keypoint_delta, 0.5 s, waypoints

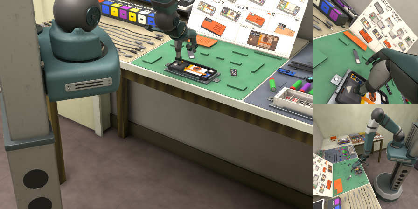R 107 726 1546, 8 98 16, 62 -17 76, 50, tips 14 3 124, 15 92 125, 6 44 74. Base. Camera 767, 0 51 86, 100 0 0

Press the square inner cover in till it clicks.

R501493501505499508499498501t502503496i500496496m500500500 B500500500
